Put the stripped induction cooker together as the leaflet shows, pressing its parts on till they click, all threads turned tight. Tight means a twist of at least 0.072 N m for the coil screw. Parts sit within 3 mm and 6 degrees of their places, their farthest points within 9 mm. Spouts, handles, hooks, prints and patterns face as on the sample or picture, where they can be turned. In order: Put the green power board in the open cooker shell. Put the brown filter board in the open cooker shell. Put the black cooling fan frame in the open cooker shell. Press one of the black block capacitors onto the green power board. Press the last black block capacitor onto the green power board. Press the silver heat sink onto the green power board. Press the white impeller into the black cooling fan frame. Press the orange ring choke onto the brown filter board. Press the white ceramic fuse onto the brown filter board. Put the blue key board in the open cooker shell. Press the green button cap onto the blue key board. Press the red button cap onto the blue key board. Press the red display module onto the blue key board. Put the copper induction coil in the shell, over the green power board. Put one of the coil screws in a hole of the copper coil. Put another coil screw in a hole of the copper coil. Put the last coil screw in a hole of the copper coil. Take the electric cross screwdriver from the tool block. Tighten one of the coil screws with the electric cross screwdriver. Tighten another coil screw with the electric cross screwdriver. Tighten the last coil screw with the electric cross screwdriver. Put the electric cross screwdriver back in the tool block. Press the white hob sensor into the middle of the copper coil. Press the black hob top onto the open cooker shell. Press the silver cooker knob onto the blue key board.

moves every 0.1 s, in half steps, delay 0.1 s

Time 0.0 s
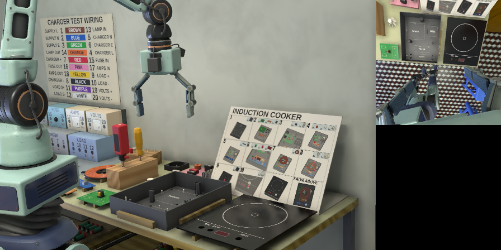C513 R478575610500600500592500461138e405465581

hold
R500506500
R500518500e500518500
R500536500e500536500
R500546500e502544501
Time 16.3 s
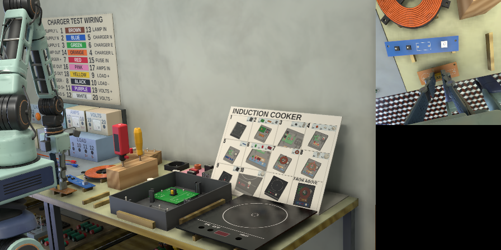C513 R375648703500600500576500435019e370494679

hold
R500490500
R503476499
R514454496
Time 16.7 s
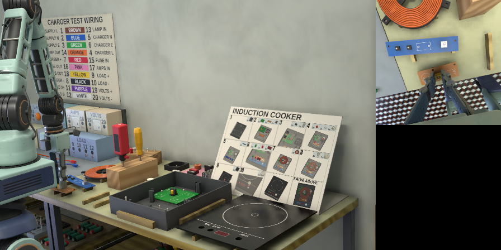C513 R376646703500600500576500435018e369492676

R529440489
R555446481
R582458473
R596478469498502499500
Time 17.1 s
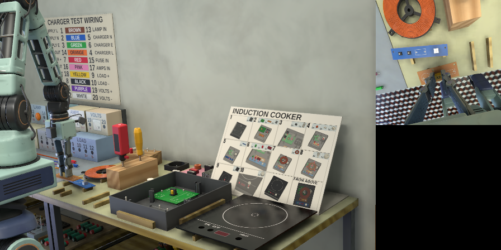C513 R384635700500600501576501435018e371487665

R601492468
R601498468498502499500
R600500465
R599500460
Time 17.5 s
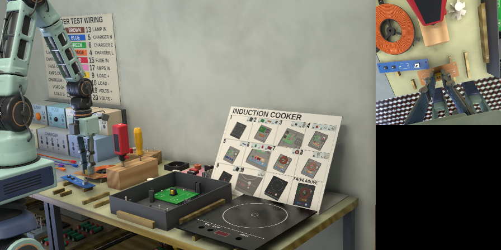C513 R406633693499600500575501434018e379486660

R597500454501502498500
R591500448
R587500444
R583500439
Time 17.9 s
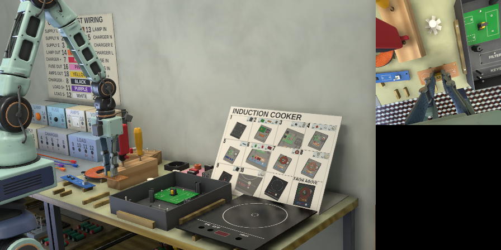C513 R427633682499600501575501434018e389487657

R584500433499502497500
R578498427
R573500424
R572500421498502499500
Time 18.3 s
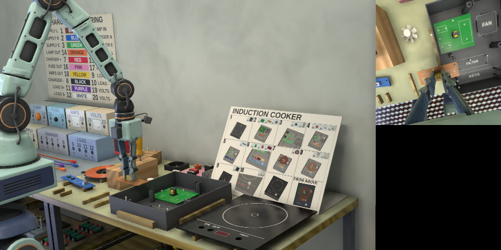C513 R444633667500600501574501433018e398489652

R571502420e539514481
R567514423e547520483
R561528429
R548546444
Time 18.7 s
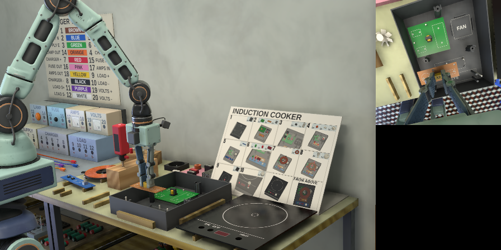C513 R459635650499600500574501432018e408492646

R531556465
R516548484
R506532494
R498514499501502498500
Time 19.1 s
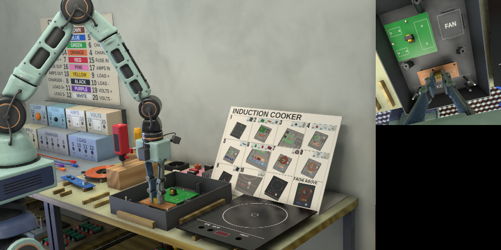C513 R465646643500600500574500432018e420500644

hold
hold
hold
R502502501499500502500
hold
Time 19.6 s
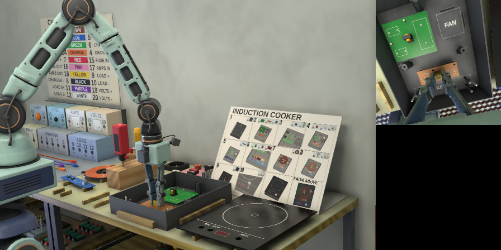C513 R465646643500600501573500432018e421500643

R502506501
R500508500
R500510500
R500508500
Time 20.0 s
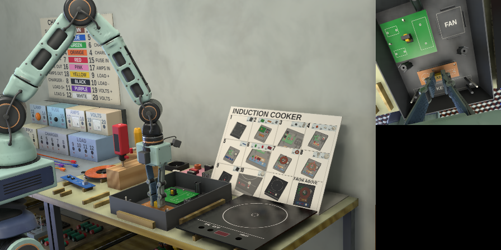C513 R465648643499600500573501432018e422502644

R500508500
R500508500
R500506500
hold
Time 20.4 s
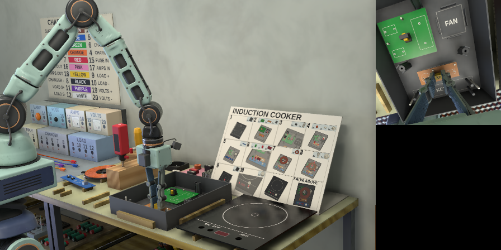C513 R465650643499600500573501432018e423503644

hold
R500502500500500500510
hold
hold
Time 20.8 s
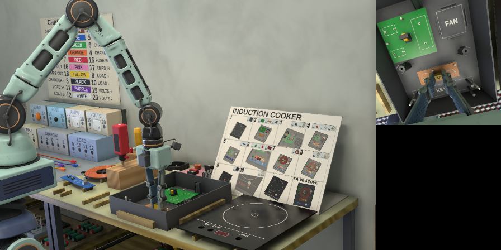C513 R465650644500600501573501432025e423503644

R500500500
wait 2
R500488500
R501474503
R502454517
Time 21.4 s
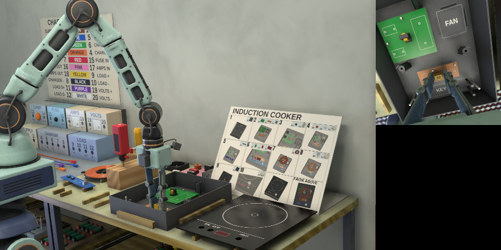C513 R465649644500600500573501432028e423502644

R504440534500504500500
R507444561500522500500
R507460585499540502540
R510478600499544502540
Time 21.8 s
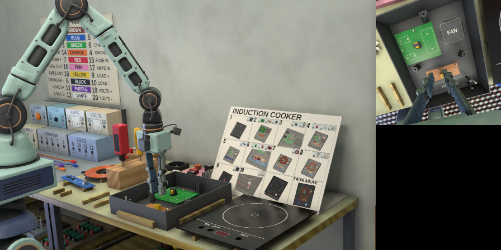C513 R466638651500600501568501427028e415497647

R510492607500544500540
R509500609500544500540
R510500607500542500532
R510498607500542500500
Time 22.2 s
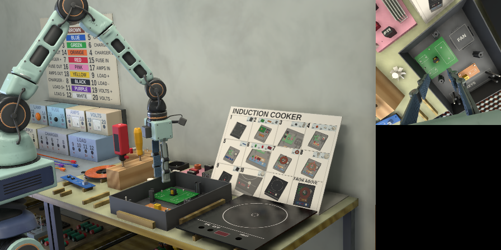C513 R468635674499600500540500408061e411499661

R509498609501542498500
R510500607501542498500
R509500606500542500500
R510498607500542500500
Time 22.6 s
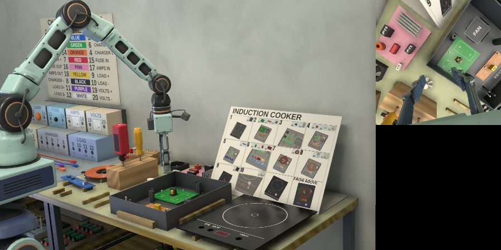C513 R471635697500600500509500400079e409506675

R511498610503542499500
R510500607503542499500
R511500605501542498500
R509500609501542498500
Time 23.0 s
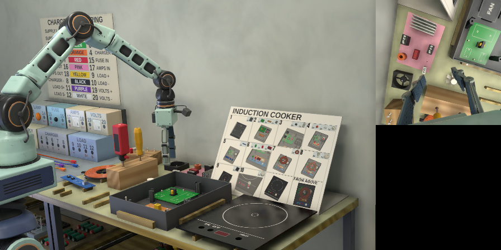C513 R473634721499600500477499403079e408516688

R509500609501542498500
R510506607503548499500
R512514604503550499500
R508534583502534501500
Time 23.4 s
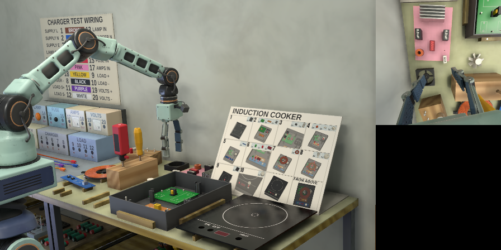C513 R475635744499600500447499416079e409531698

R507548557501514498500
R505544528
R502530508503500499500
R503514499
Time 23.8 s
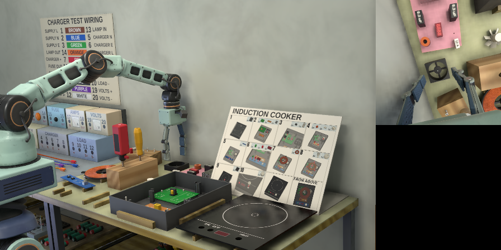C513 R476644757500600499434499425079e413549703

hold
hold
R500500500
R500502500
